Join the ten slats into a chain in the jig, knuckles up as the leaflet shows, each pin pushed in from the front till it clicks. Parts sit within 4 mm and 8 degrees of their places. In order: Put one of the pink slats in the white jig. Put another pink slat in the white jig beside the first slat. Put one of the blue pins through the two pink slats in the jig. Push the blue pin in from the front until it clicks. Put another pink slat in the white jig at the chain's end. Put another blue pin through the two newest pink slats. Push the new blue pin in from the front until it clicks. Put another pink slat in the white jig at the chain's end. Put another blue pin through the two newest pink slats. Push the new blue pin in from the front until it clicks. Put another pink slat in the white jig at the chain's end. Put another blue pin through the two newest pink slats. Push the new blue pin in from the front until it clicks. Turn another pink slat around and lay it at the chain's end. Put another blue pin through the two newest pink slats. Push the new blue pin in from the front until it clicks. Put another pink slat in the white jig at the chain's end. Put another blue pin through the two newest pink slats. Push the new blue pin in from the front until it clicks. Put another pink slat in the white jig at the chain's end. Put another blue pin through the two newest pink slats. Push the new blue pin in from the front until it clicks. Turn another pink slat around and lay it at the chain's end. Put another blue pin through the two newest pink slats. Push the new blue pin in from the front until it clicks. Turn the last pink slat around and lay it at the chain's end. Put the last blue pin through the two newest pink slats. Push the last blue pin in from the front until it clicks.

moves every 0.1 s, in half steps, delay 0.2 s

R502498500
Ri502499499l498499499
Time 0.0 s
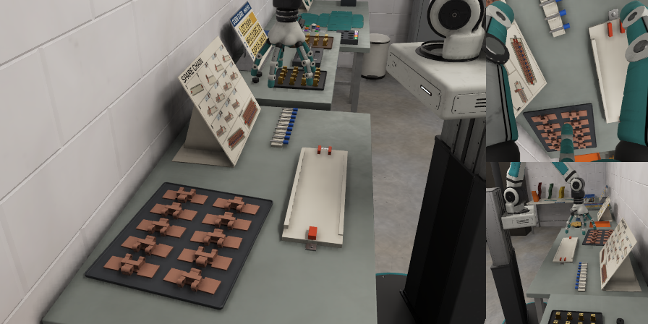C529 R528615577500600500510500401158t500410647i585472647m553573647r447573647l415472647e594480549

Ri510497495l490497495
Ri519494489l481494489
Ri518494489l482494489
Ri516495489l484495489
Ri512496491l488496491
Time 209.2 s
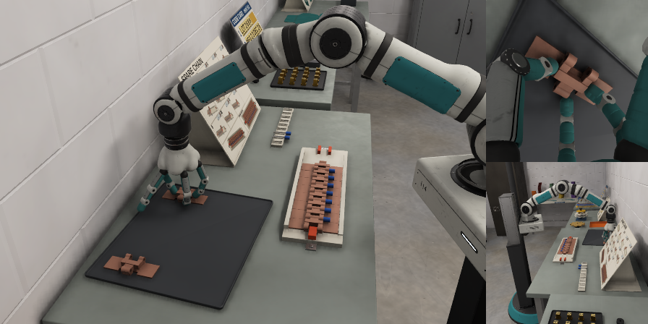C529 R458670508501600506582503443042t500471647i612463630m517524647r483523647l387463629e544561476

Rt500503499i494502505m498497499r502498499l505502504
Ri494502505l505502505
Ri496501503l506502504
Ri495501503l506502504
Ri496501503l504501503
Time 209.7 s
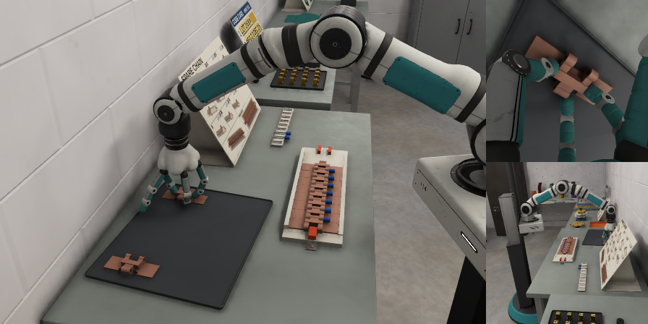C529 R458670508501600506582503443040t500472646i607465635m517524646r484522646l392465634e544561476

Rl502500502
R502490499
R502474499
R504460501
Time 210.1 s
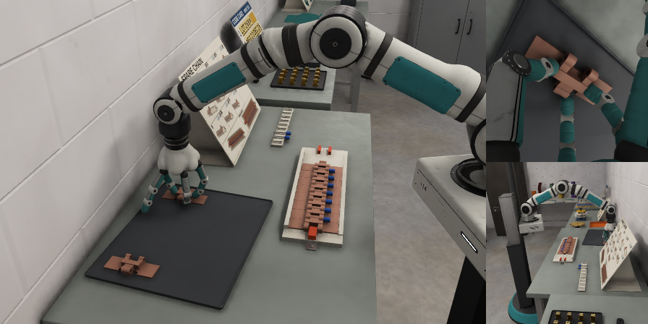C529 R458670508501600506582502443040t500472646i603466637m517524646r484522646l397467637e544561476

R506452501500504500500
R517456504498514500500
R535472507498528501500
R556486514498544501500
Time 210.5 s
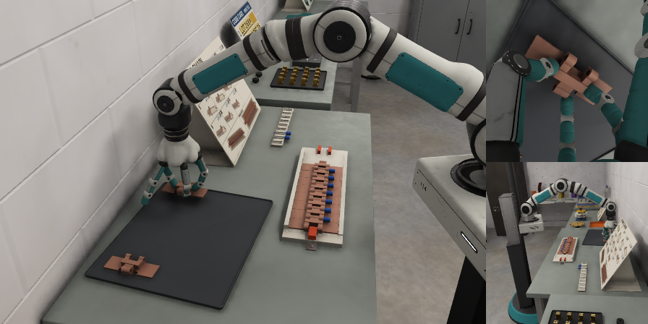C529 R458662508501600506581503441040t500472646i602466638m517524647r484522646l398467638e547556475

R576494519498562500500
R591498523498576500500
R605498525498586500500
R611498526499590498500
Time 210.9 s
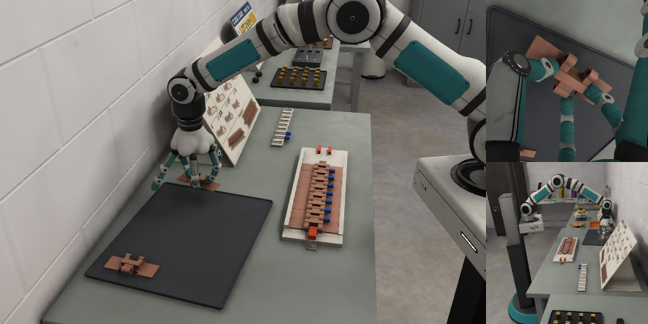C529 R469660511502600504560502420040t500472646i602466638m517524647r484522646l398467638e552549476

R613498527499592496500
R612500529499594496500t500503499i499501500m499497499r500498500l499500499
R611500533501594494500
R607500540502592492500
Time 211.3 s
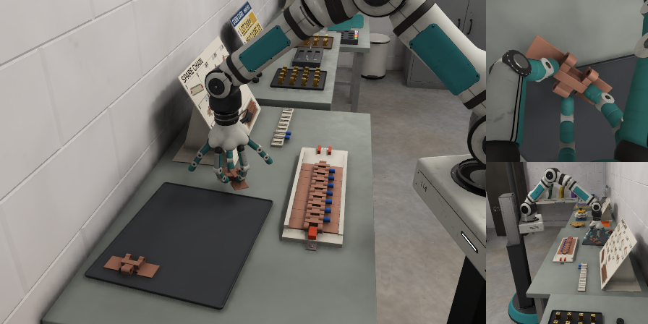C529 R492660516505600501498501400040t500472646i602466638m517524647r484522646l398467638e563538479

R602498547502592492500l501500500
R598498554502592492500
R594498561502592490500
R595500564504592491500
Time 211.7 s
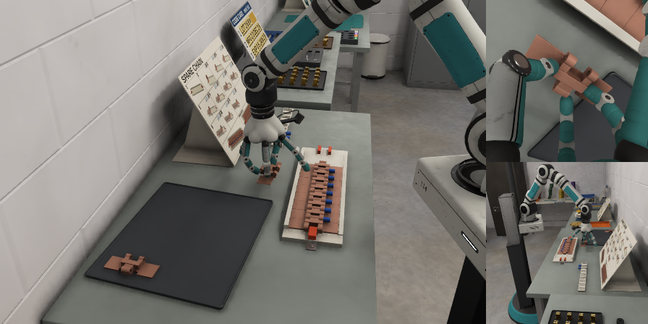C529 R515660524508600497434503425040t500472646i601467638m517524647r484521647l398467638e574531482

R593500565505592489500
R590500560505590489500
R583500556505582489500
R571498547507568489500
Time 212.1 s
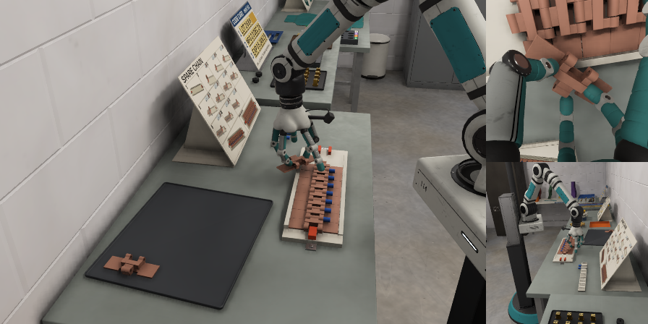C529 R535660538511599493402509484040t500472646i601467638m517524647r484521647l399467638e582530489

R554498539506554491500
R539498526504538493500
R527498515501524496500
R516498508500516498500
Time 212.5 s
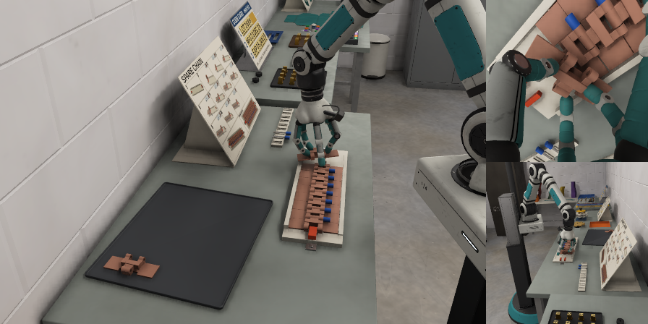C529 R550660548513599490408516536040t500472646i601467638m517524647r484521647l399467638e587530494

R511498505502510499500
R506498501502504499500
hold
hold
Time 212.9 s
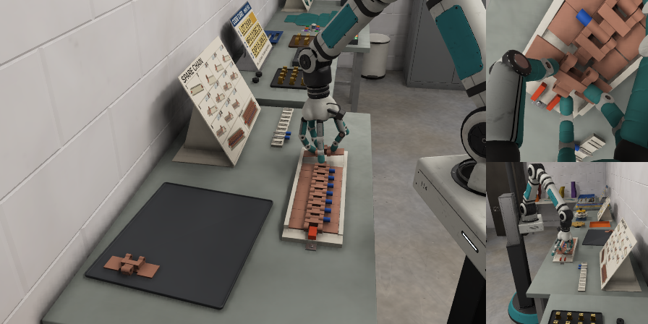C529 R554660551513598489414517549040t500472646i601467638m517524647r484521647l399467638e589530495

R500506498503498497500
R500512498505498495500
R501512496
R500510498
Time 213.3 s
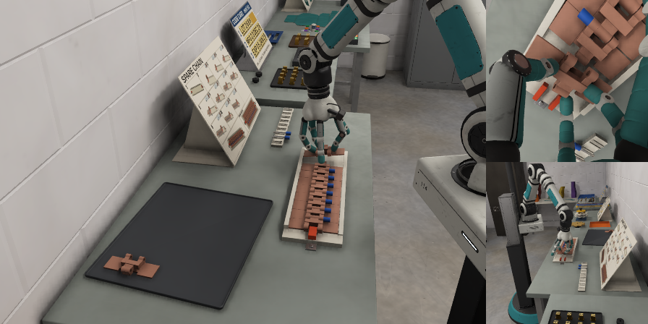C529 R554661551515598490414518549040t500472646i601467638m517524647r484521647l399467638e588531495

R500506500
R498502500
R498502500
R500502498
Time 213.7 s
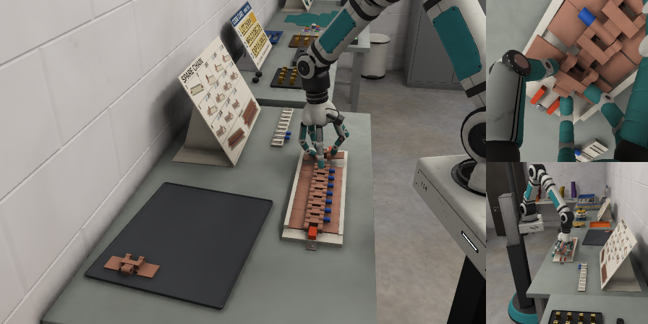C529 R554663551516598492415518549040t500472646i601467638m517524647r484521647l399467638e587532496

R502502499
R505500497
R507504498501500502500
R504506499502500509500m500496499r502499499
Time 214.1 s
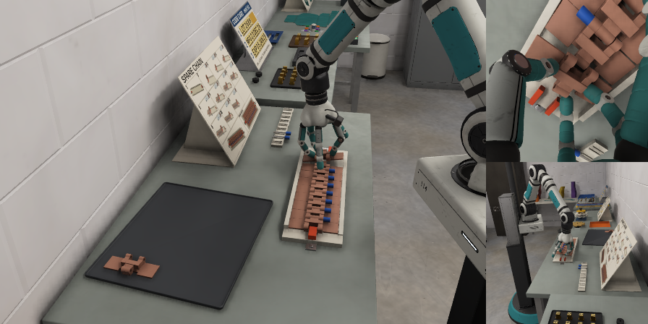C529 R554664551516598492414518549040t500472646i601467638m517524647r484521647l399467638e587532496

R504508499502500515500
R505506497504500517500
R505506497504500517500
R503506497502500515500
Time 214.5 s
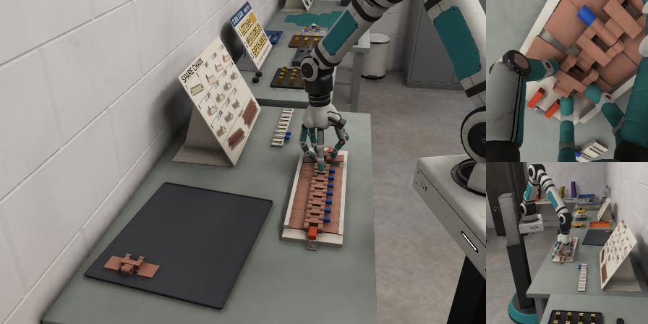C529 R554666551510599493414513549040t500472646i601467638m518523647r485522646l399467638e588531496

R502506499501500511500
R502506499
R501502496501500502500m498498499
R500500492t500502499
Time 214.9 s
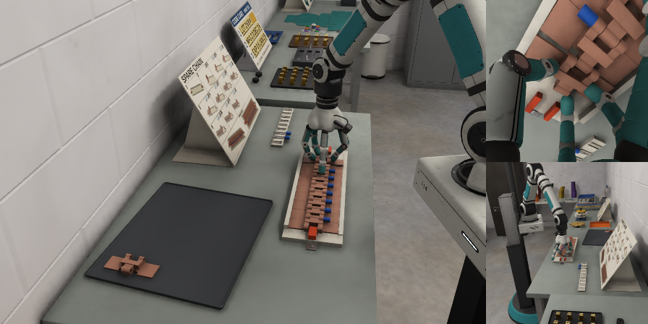C529 R555667551500600495413502549040t500471646i601467638m518523647r485521646l399467638e591530496

Rt500501500m500499500
R501500496t500499500m501500500r499500500
Rr499501500
Rt500499500m501501500
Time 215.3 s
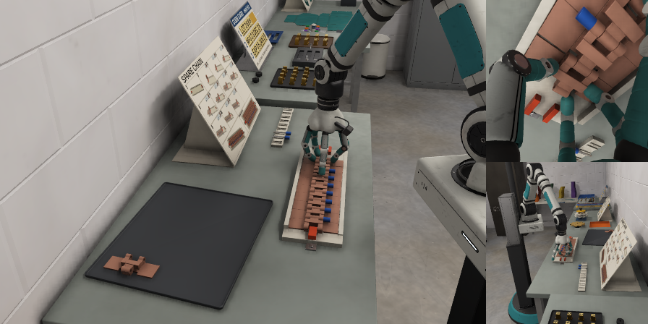C529 R554668550499600495413501549040t500471647i601467638m518524647r485521646l399467638e591529495

Rt500499500m502501500r499502500
Rt500497500m503503500r498503500
Rt500496500m503503500
hold
Rm501501500
hold
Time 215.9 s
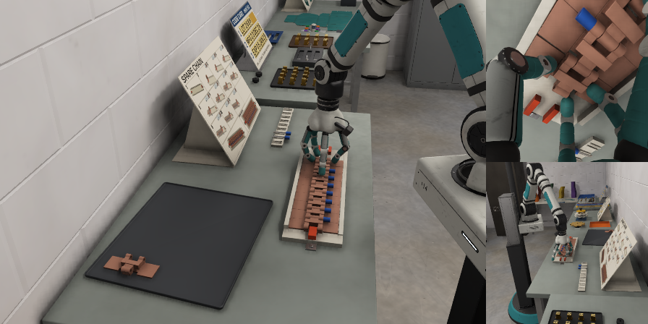C529 R554668550499600495413501549048t500467647i601467638m521526647r483524646l399467638e591529495

hold
R500482498t500501500
R500468500
R499462506500506500500i505498497m499499500r499501500l495499497
R497468514500516500500t500501500i512496491m498499500r500499501l488497491
R490482531500532500500t500505500m496497500r502496501
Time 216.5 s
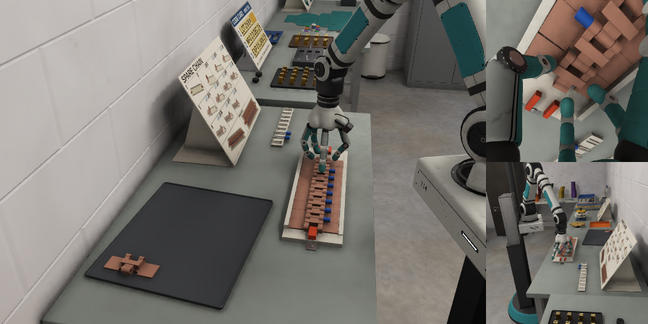C529 R554665550499600495413501549049t500467647i601467638m521527647r482525646l399467638e592528494

R483494549498548501500t500508500m495494500r504493500
R474504570498568501500t500510500i502499498m494492500r506492500
R468506583498582501500t500511500m493491500r505494500
R467506591495590503500t500505500m495494500r503496500
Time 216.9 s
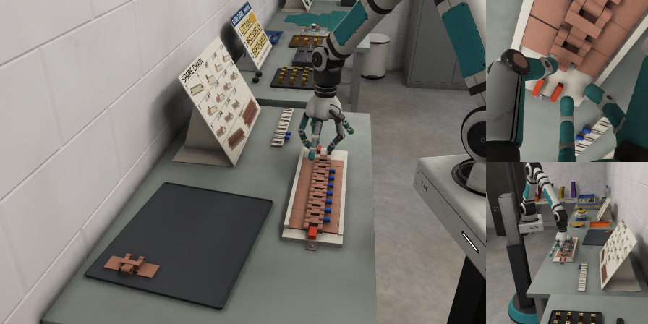C529 R552661556497600495426501567041t500472647i612464630m518524647r484522647l388464630e592529496

R466506594495594503500t500505500m497495500r503496500
R466506592493592502500t500502499m499498499r502498499
R467506589493588502500t500504498i496501503m498497498r502497498l504501503
R472506577493578502500t500501499i500501500m499499499r501499499l500499500
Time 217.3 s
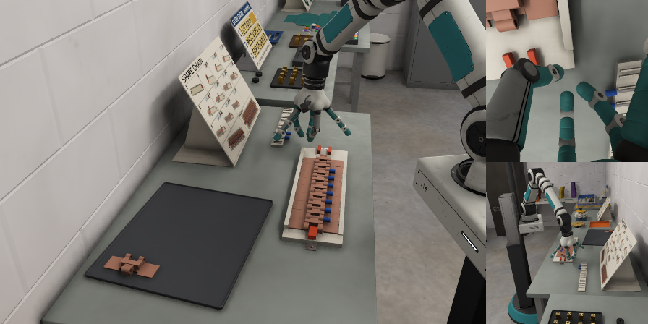C529 R544663578493600494491505599021t500482647i613463629m511515647r489515647l387464629e588543510

R478504562496564501500t500502499i498501502m498498499r502498499l502500502
R485502542498546501500i497501503l505501504
R490500524498528501500i495501504l504502504
R495498511500514502500i494502505r500499500l503501503
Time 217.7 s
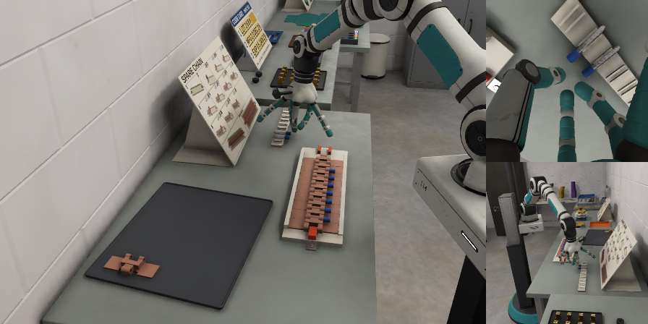C529 R538664593489599494539510592017t500484645i611464630m510514646r491513646l388463630e586552517

R499496504502504500500i494502504l503501503
Ri495501503l501500501
Ri497501502
R500500498
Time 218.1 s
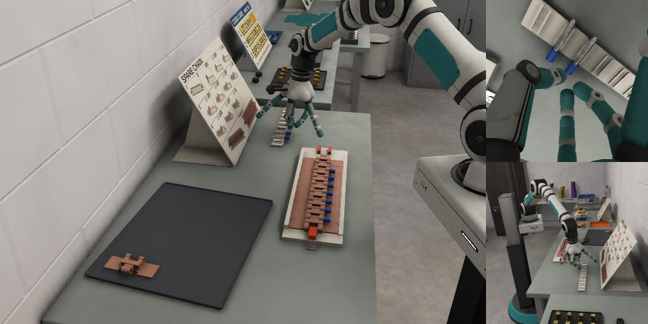C529 R537664597488599495551511585014t500485645i605466636m509513645r491512645l393465634e585555519

R499508498
R496516499504500501500t500499501i501500500m501500501
R494522500i502499499m501501501r500501501l499500499
R494524499503500503500
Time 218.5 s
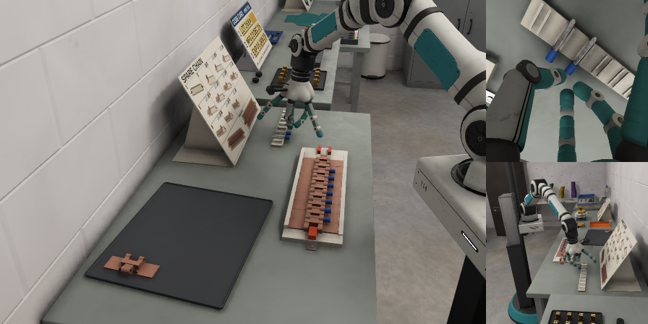C529 R536665597488599495550511586014t500485645i602467637m509513645r491512645l393465635e585555519

R496522499i509497492r499501500l494498495
R500516498t500499501r499501501l495499496
Rm500500501
Rl496499496
